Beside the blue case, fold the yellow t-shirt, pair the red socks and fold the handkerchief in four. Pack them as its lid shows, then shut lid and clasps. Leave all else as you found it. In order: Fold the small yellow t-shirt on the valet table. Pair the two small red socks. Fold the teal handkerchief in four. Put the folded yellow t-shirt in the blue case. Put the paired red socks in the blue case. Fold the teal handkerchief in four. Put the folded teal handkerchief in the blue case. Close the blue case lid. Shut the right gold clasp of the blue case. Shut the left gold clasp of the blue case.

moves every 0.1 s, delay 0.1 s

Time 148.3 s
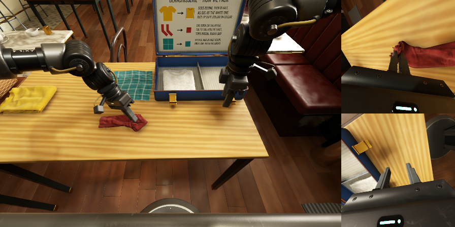C552 R550598346500600500483499401043e601507316 L462626344543588480424547545005e385544322 E500552

L494505503494496492500
L495506502494497493500
L497506501496498494500
L498506501497498494500
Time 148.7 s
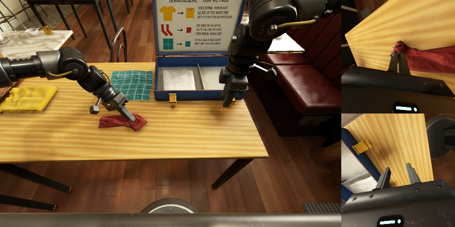C552 R550599346500600500483499401043e601507316 L460628345554581475428559537005e381550319 E500552

L499506500497499495500
L500507500498499496500
L501508500498500497500
L501507500499500497500
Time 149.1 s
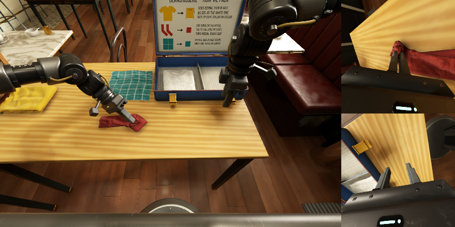C552 R550599346500600500483499401043e601507316 L460631345559576474432565533005e379554318 E500552

L501505499
L501502499500500499500
hold
hold
hold
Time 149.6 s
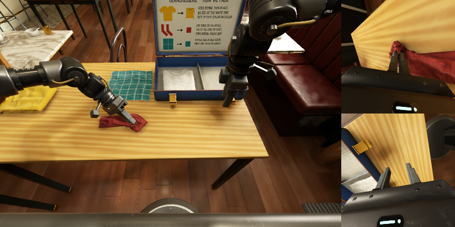C552 R550599346500600500483499401043e601507317 L460633345561574473433567533005e379556318 E500552

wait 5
L499498500500501500510
L498497501500501501513
L498498501501500502500
L498499501501500503518
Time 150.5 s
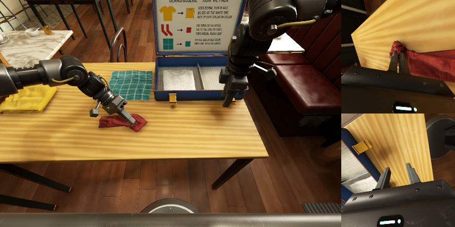C552 R550599346500600500483499401043e601507316 L460632345560575472433566534005e380556318 E500552

L497499501502500503500
L497499501502500504515
L497500501502500505500
L497500501503500506500
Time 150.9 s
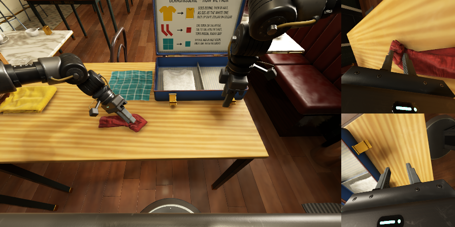C552 R550599346500600500483499401043e601507316 L458632346556579474430562535026e380554318 E500552

L497500502504500508500
L496501501504500510500
L496501502504500511500e510486507
L496501502505500511503e511485506
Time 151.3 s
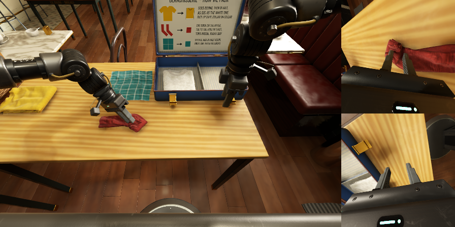C552 R550599346500600500483499401043e601507316 L457632346546586479423551538026e382551320 E500552

L496501502505500511500
L495502501505500512500
L494501502505500512500
L494502502506500512497
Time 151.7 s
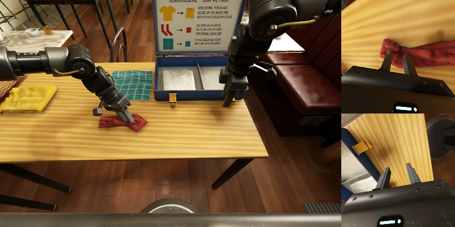C552 R550599346500600500483499401043e600507316 L455633347531594486416535541029e386545322 E500552

L494502503506500512500
L494502503505501512500
L493502503504500510500
L493501503504500509500
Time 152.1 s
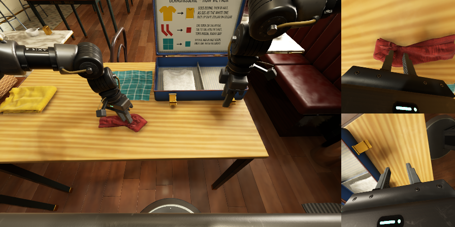C552 R550599346500600500483499401043e600507316 L452634348515599493412517544026e392542325 E500552

L492501503503500508500
L493500504503500507497
L492501504503500506497
L493501503503500505500
